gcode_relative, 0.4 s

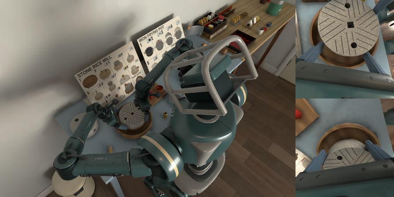R 364 5 86, 0 3 -100, -94 35 1, 110. L 407 123 77, -20 -55 -81, -94 34 0, 110. Base. Camera -101 420 1032, 43 -42 -80, -69 -72 1

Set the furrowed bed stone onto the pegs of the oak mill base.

T1 G91 G1 X-6.0 Y-14.6 Z-0.2
T2 G91 G1 X5.5 Y14.7 Z-0.1 A-0.3 B0.2 C0.2 S109.6
